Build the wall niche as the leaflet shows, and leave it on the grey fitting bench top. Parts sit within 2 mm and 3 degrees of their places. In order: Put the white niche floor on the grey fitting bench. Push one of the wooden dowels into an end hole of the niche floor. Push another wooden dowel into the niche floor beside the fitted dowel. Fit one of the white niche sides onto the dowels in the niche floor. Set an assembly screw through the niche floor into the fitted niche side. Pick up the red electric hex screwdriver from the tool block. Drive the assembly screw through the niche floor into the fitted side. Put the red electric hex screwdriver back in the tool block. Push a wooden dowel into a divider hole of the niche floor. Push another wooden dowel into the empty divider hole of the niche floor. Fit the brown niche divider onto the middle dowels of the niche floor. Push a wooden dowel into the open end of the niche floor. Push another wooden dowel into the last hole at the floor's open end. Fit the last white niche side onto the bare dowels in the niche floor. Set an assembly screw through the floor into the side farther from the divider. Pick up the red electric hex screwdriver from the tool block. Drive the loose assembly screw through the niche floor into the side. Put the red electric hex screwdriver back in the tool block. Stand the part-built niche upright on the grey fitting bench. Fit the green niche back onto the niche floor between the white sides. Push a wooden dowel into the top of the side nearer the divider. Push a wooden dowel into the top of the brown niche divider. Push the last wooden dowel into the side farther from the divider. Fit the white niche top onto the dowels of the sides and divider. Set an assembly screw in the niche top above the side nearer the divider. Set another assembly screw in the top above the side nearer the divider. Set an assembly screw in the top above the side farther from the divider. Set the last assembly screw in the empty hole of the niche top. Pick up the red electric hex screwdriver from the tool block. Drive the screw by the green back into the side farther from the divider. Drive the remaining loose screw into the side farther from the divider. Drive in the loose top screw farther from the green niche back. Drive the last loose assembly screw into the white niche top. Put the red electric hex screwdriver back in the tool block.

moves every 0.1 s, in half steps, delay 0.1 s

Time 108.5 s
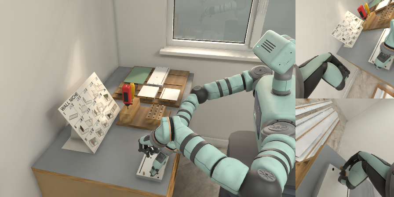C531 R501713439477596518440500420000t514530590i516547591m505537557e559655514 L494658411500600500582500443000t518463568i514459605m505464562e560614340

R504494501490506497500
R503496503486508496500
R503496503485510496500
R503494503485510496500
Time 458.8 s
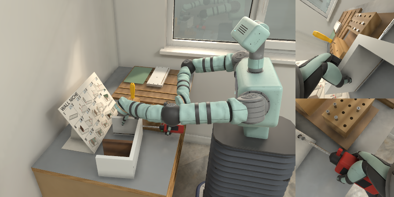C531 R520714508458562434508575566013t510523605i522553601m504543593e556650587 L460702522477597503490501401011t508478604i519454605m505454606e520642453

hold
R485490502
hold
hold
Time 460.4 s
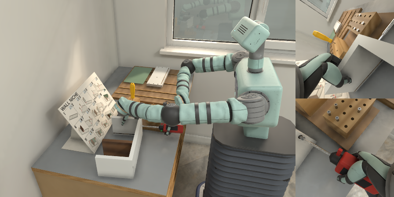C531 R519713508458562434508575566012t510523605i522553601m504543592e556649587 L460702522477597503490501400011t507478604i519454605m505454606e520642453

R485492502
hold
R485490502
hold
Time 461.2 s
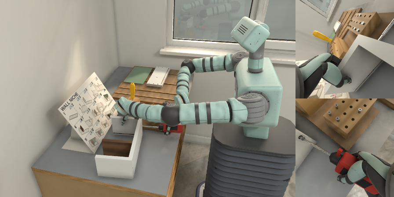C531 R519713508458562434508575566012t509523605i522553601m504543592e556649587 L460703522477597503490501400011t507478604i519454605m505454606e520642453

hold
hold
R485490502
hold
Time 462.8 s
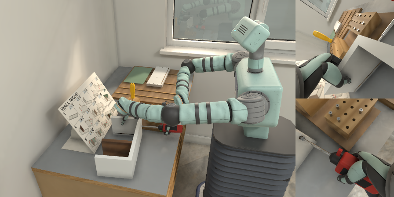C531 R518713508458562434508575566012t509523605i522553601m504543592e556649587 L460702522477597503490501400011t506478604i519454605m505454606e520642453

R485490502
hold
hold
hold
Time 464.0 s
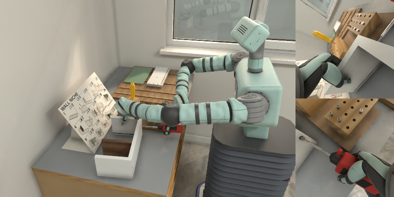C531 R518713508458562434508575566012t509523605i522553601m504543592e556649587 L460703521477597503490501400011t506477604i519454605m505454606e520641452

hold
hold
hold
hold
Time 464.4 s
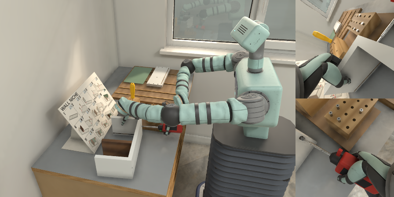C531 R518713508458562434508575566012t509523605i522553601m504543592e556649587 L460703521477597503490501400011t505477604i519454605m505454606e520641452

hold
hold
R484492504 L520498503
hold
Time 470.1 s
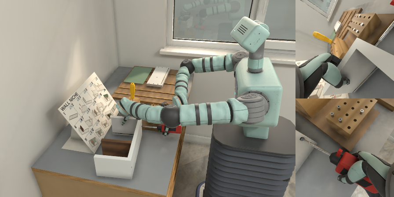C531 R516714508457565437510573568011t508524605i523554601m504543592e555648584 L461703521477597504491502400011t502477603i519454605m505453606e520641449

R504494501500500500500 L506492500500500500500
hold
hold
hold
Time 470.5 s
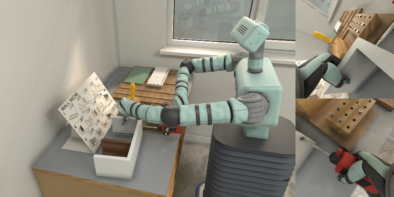C531 R517714507457565438510572569012t510524605i523553601m504543592e554648584 L461702521477597504492502400011t503477603i520454605m505453606e520641449

hold
R497494503
L511492499
R495492503 L515494500
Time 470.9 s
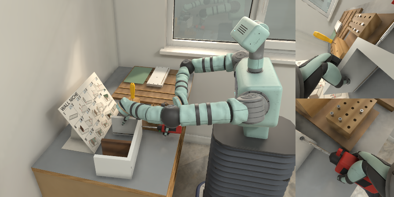C531 R517714507458565437510572568012t510524605i523553601m504543592e554648584 L461702521477597504492502400011t503477603i520454605m505453606e520641449

R493492502498498501500
R491492504 L514496502
R491492504 L516496502
hold
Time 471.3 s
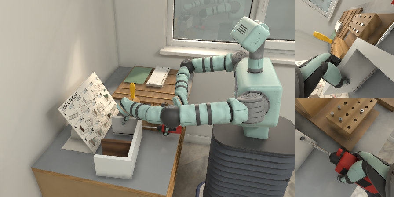C531 R517714507458565437509572568012t509524605i523553601m504543592e554648584 L462702521477597504492502400011t502477603i519454605m505453606e520641448

R489492503498498499500 L516494500
L518496501
R489490503 L518496503
hold
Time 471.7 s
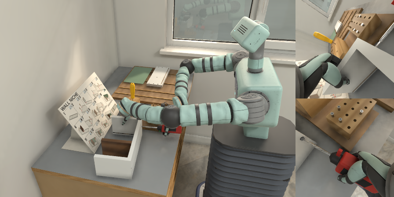C531 R516714507457566438510571569011t509524605i523554601m504543592e554648584 L462702521476597504492503400011t502477603i519454605m505453606e520640448

hold
hold
hold
hold
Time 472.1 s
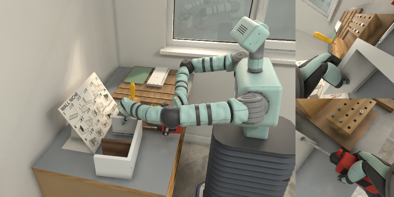C531 R516714507457566438510571569011t509524605i523554601m504543592e554648583 L462702521476597504492503400010t502477603i519454605m505453606e520640448

hold
R489492503
hold
hold
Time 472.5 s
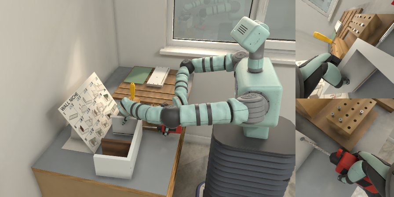C531 R516714508458566438510571570011t509525605i523554601m504543592e554648583 L462702521476597504492503400010t502477603i519454605m505453606e520641448

hold
hold
hold
hold
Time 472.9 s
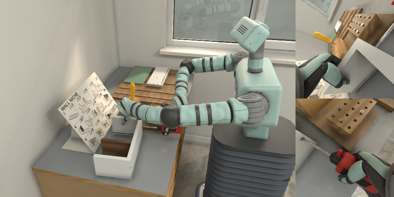C531 R516714507457566438510571569011t509525605i523554601m504543592e554648583 L462702521477597504492503400010t502477603i519454605m505453606e520641448

hold
hold
hold
hold
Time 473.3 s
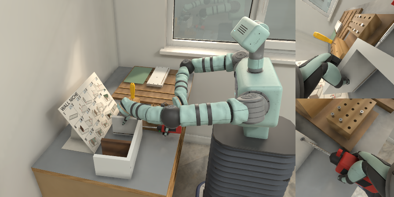C531 R516714507458567439510571570011t509525605i523554601m504543592e554648583 L462702521477597504492502400010t502477603i519454605m505453606e520641448

hold
R489490503
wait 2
L518496503
R487490503
hold
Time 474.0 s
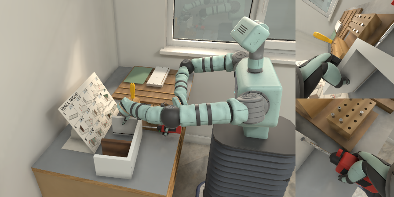C531 R516714508458567439510570570011t508525604i523554601m504543592e554647583 L462702521476597504492503400010t502477603i519454605m505453606e520641448

hold
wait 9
R495490503 L512496501
R504490501 L508496500
R516492500
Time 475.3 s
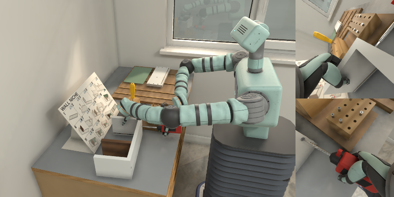C531 R516714508457567439510570570011t509525605i523554601m504543592e554647583 L462703521477597504492503400011t502477603i519454605m505453606e520641448

R532488498
R540470498492500500500
R542446499492504500500
R525420498490506497500
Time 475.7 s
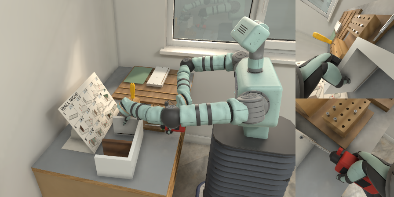C531 R523710507458565436510573568011t512524605i523554601m504542592e554646585 L462703521477597504492502400011t504477603i520454605m505453606e520641448

R511400499488508497500
R504392501490510497500
R504390501491510496500
R504388501491508496500
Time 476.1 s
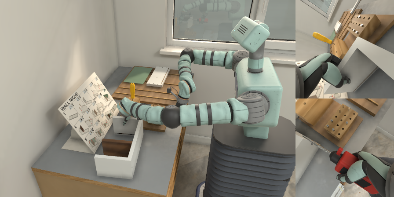C531 R524689507455561434516578561011t512524605i523554601m504542592e554633589 L462703521477597504492502400011t504477603i520454605m505453606e520641448

R502390501489510495500
R497394505485514494500
R489404512481516493500
R479434517479520492500 Lt513457476
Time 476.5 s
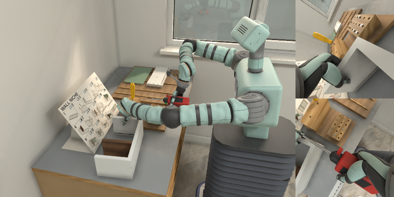C531 R523666508451556433524583551011t512524605i523554601m504542592e557618593 L462703521477597504492502400011t504477603i520454605m505453606e520641448

R469466523478522490500
R466486526476522490500
R464494528475524491500
R464496526475524491500
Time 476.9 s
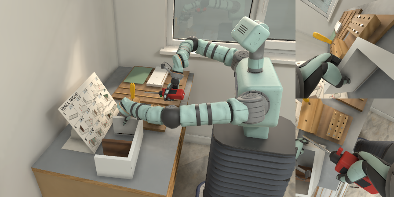C531 R516660513443548433538588530011t512524605i523554601m504542592e561618599 L462703521477597504492502400011t504477603i520454605m505453606e520641448

R466496526475522491500
R466498526475522491500
R466498526476524490500
R466498526476524490500
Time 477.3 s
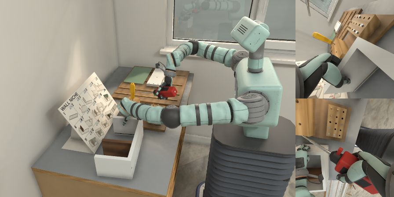C531 R507660519435539435547588506011t512524605i523554601m504542592e564625605 L462703521477597504492502400011t504477603i520454605m505453606e520641448

R466498526475524491500
R466496526475524491500
R465496524475524491500 Lt512457476i496519490
R467498524478524490500
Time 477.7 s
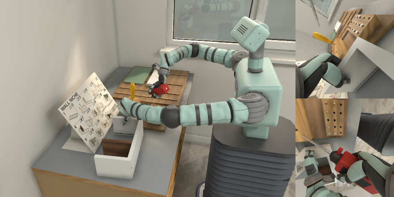C531 R498660525426533441553583480011t513524605i523554601m504542592e566630608 L462703521477597504492502400011t504477603i520454605m505453606e520641448

R467496524476524490500
R464496526475522491500
R464498526475522491500
R467496524477524492500
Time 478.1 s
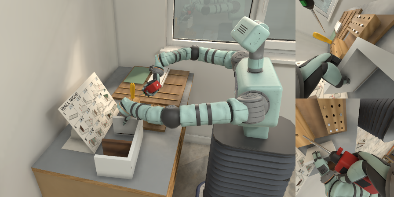C531 R489660531419528449553572456011t513524605i523554601m504542592e567636609 L462703521477597504492502400011t503477603i519454605m505453606e520641448

R467494524477524492500
R467496524476524490500
R465496522476524490500
R465496524475524491500
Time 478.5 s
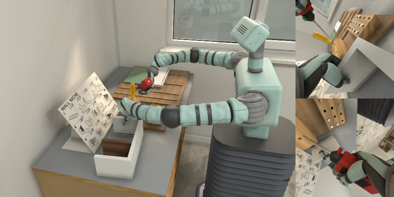C531 R480660537412526460548558434011t513524605i523554601m504542592e567640609 L462703521477597504492502400011t503477603i519454605m505453606e520641448

R467496524475524491500
R467494522475524491500
R465496524478524490500
R465496524478524490500e490508485
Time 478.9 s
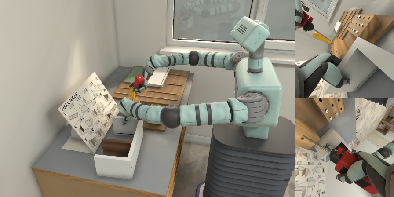C531 R471660543408526471538540416011t513524605i523554601m504542592e567644607 L462703521477597504492502400011t503477603i519454605m505453606e520641448

R465494522475524491500e490508485
R467494522475524491500e490508485
R467494522475522491500e486506482 Lt511458477
R465494522475522491500e485508478
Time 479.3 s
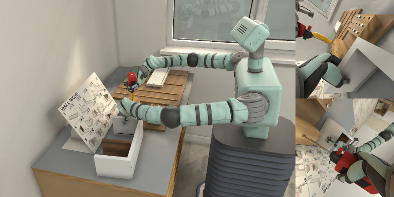C531 R462660549406529483524521405011t513524605i523554601m504542592e565646605 L462703521477597504492502400011t503477603i519454605m505453606e520641448

R468496520478524490500
R480508513480522491500
R492516506481520493500
R500518500485514496500
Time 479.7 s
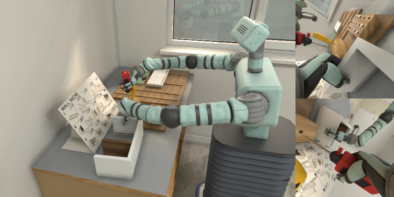C531 R455663553406534493508503400011t513524605i523554601m504542592e563647601 L462703521477597504492502400011t503477603i519454605m505453606e520641448

R503512497490508497500
R505504497
R505498497501502498500
R504494499
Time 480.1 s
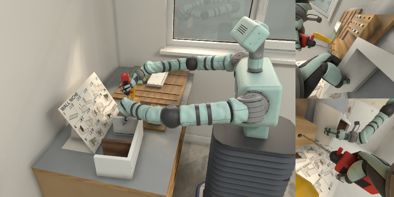C531 R455666553407535496502496400011t513524605i523554601m504542592e564650601 L462703521477597504492502400011t503477603i519454605m505453606e520641448

R504492499500500500500
hold
hold
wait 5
R507494498
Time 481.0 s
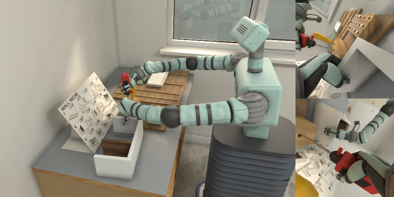C531 R455666553407535497502496400011t513524605i523554601m504542592e564649601 L462703521477597504492502400011t503477603i519454605m505453606e520641448

hold
R507494498
hold
hold
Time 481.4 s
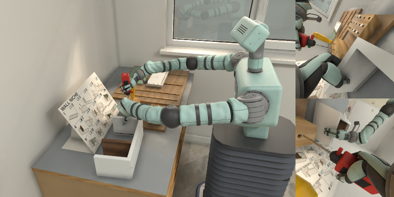C531 R455666553407535497502496400011t513524605i523554601m504542592e564649602 L462703521477597504492502400011t503477603i519454605m505453606e520641448

R503498497504500501500
R502500494506500502500
R502502492506500502500
R504504493506500502500
R502502494
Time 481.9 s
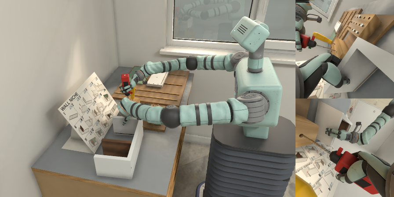C531 R455667552406534498502500400011t513524605i523554601m504542592e564649601 L462703521477597504492502400011t503477603i519454605m505453606e520641448

R502500494502500501500
R502502494
R501502496
R503504497
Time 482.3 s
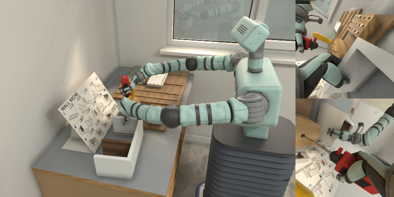C531 R454669551406534498502502400011t513524605i523554601m504542592e563650600 L462703521477597504492502400011t503477603i519454605m505453606e520641448

R505508497
R506510500
R506512500
R506522500
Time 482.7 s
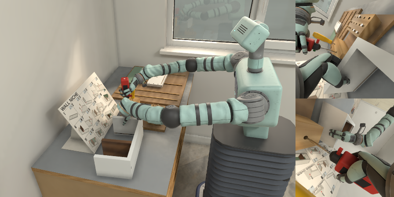C531 R454671551406534498503502400011t513524605i523554601m504542592e563652599 L462703521477597504492502400011t503477603i519454605m505453606e520641448

R504530499
R505536497
R505538497e499526481
R505530497e498520483
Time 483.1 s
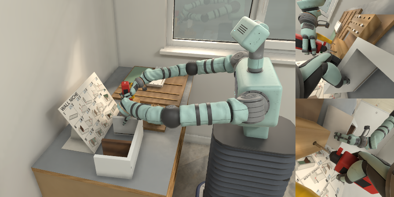C531 R454679552406534498503502400011t513524605i523554601m504542592e564658597 L462703521477597504492502400011t503477603i519454605m505453606e520641448

R503522495
R502514494
hold
hold
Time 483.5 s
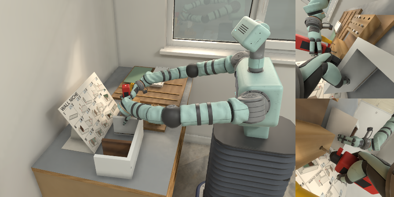C531 R455683552406534498503501400011t512524605i523554601m504542592e564660596 L463703521477597504492502400011t503477603i519454605m505453606e520641448

hold
Rt503518495i497491497m501493495 L501494496
Rt501500500i500499500m500499500
Rt500499500i500501500m500501500
Rt501500500i501501500m500501500
Rt501501500i501501500m500501500 Lt510458477
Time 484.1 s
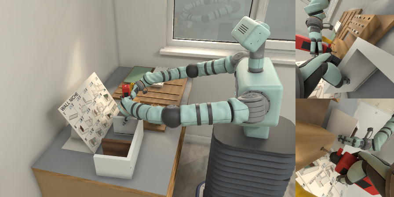C531 R455683552406534498503501400017t511520605i523555601m504543593e564660595 L463703521477597504492502400010t503477603i519454605m505453606e520641448

Rt501500500i501502501m500502501
Rt502491499i501512503m500516507
Rt503484498i499521503m500529510
Rt503478498i497525503m502532509
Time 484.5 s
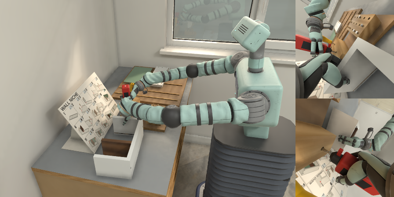C531 R455684552406534498503501400024t511517605i524559603m503548596e564660595 L463703521477597504492502400010t502477603i519454605m505453606e520641448

R501500496t503474497i497520501m502525504
Rt502479497i497510500m502513501
Rt501486497i498501500
Rt500494498i499497500
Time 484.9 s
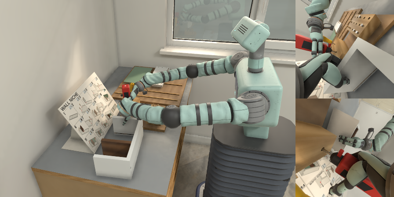C531 R454684551406534498503501400081t514489603i521586605m505581605e564661595 L462703521477597504492502400010t502477603i519454605m505453606e520641448

Rt500499500
Rt500504502
Rt500507503
Rt499508502
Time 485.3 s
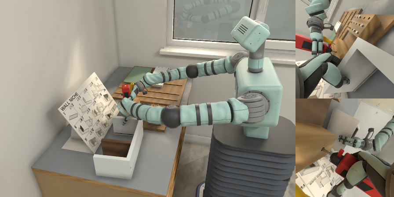C531 R454684551406534498503501400081t514484601i520583605m506583605e564661595 L462703521477597504492502400010t502477603i519454605m505453606e520641448

Rt499509502
Rt499508501
R511494497t500506501 L507490498499502504500
R528486497t500504501 L513486497499504510500
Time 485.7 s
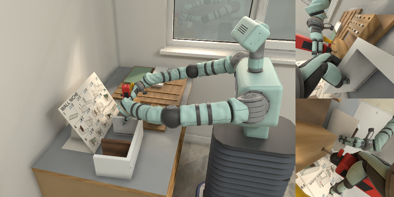C531 R455684551406534498503501400076t513495604i520583605m506583605e564661595 L463703521477597504492502400010t502477603i519454605m505453606e520641448

R544478499 L519480497500504515500
R558476499t500500501 L524476496501504519500
R562474500t500499500e526458552 L526476496501504521500
R560474499 L526478496501504521500
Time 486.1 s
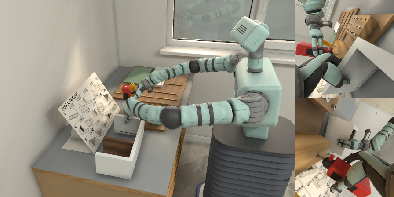C531 R464681551406534499502502400074t513497605i520583605m506583605e569656605 L465700521466594506489503401011t503477603i519454605m505453606e519637441

R552480497 L524480496501504521500
R540484496 L524482496501504521500e500456494
R526486496t500499500 L524484496499504520500e500444506
L524484494499504520500e503444511
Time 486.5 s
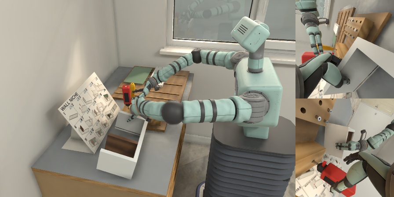C531 R473677552406534499502502400074t513496605i520583605m506583605e573643614 L470697520451587508487502401011t503477603i519454605m505453606e519628436

R507496496 L530486496499506518500e503484490
L534486497499506518500e502534461
L533490494499504520500e503552455
L527488493500502523500e505546464
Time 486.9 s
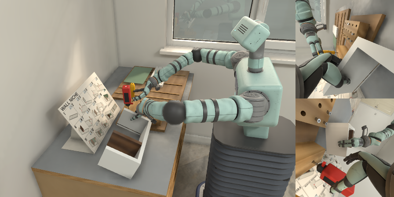C531 R474677552406534498502501400075t513495605i520583605m506583605e574641614 L475695519440579510484501401011t504477603i519453605m505453606e520625432

L527490493501502521500
L528490495501504521500
L530492496501504521500
L533494494503502521500
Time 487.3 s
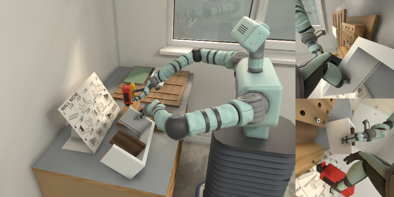C531 R474677552406534498502501400075t513495605i520583605m506583605e574641614 L480693518428569512483500402011t504477603i519453605m505453606e522635424

L535494495503504519500m498522486
L535496493501504519500
L535496493501504521500
L535498493503504521500
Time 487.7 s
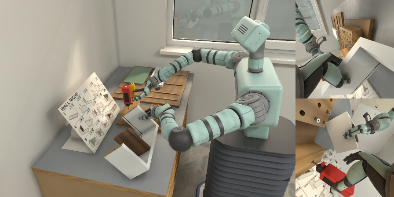C531 R474677552406534498502502400075t513495605i520583605m506583605e573641614 L487692517419557515481500402011t504477603i519453605m506453606e525645418

L533498492503504519500
L533498492503504519500
L535500493501504519500
L536500491501504519500
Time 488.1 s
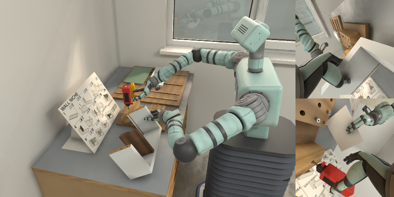C531 R474677552406534498502502400075t513495605i520583605m506583605e573641614 L493692516412543519479500402011t504477603i519453605m506453606e529654414

L534502490503504519500t507458476
L533504492503506519500
L533504492503506519500
L532504490503504519500e521530489
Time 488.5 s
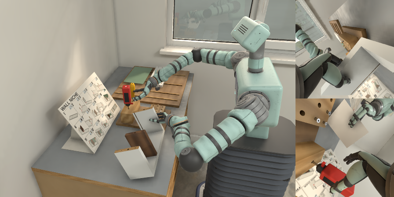C531 R474677552406534498502502400075t513495605i520583605m506583605e573641614 L500693514407529523476500403011t504477603i519453605m506453606e535663410

L532504490503504519500e521528489
L532506490503504519500e523528490
L531508492503504519500e525526492
L529508491503504519500e525526492
